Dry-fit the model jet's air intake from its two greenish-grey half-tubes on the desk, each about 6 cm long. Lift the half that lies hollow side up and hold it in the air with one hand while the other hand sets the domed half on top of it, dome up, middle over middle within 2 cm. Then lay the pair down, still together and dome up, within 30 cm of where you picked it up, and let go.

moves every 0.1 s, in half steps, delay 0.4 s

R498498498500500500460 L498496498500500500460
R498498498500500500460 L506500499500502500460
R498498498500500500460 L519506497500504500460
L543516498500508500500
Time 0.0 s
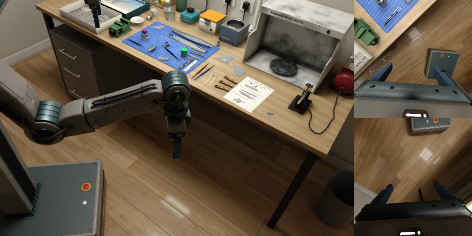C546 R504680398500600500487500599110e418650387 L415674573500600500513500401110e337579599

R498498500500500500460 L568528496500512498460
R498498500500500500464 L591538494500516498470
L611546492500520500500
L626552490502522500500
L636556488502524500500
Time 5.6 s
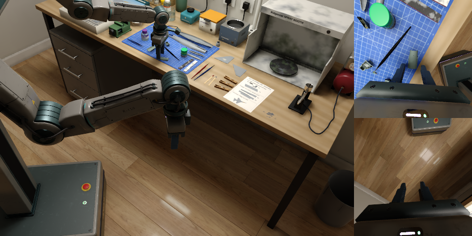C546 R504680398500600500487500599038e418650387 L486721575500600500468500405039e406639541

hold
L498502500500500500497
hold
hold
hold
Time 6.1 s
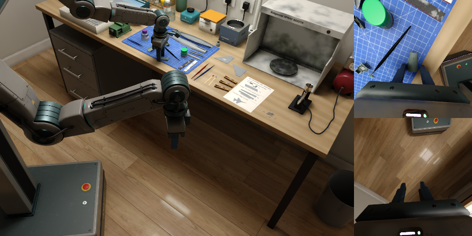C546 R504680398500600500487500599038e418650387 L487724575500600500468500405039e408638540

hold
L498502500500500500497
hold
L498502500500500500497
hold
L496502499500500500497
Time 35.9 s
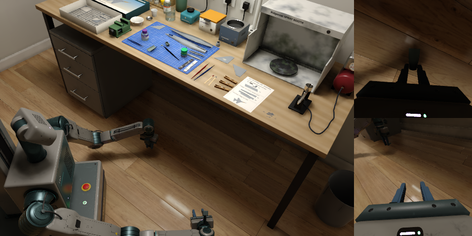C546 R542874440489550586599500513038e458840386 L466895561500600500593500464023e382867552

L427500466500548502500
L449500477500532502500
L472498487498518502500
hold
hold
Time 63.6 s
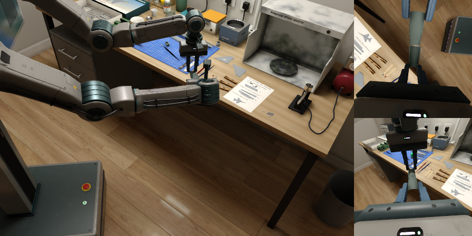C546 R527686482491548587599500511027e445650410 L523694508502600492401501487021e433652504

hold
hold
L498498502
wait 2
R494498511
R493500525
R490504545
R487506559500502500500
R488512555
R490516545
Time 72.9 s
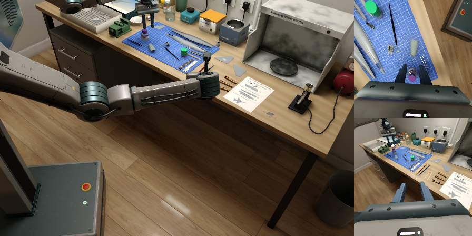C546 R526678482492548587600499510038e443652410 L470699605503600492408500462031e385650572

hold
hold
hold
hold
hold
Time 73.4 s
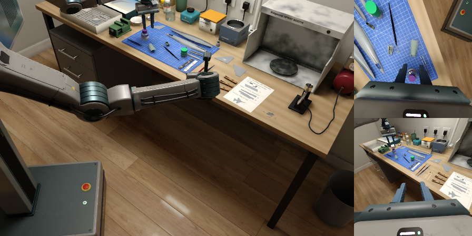C546 R526678482492548587600499510038e443652410 L470699605503600492408500462031e385650572

hold
hold
hold
hold
hold
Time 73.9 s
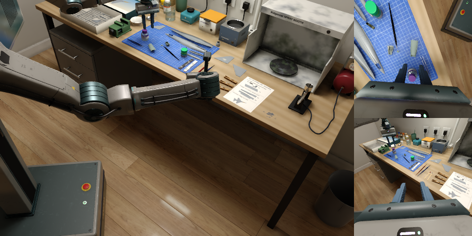C546 R526678482492548587600499510038e443652410 L470699605503600492408500462031e385650572

done
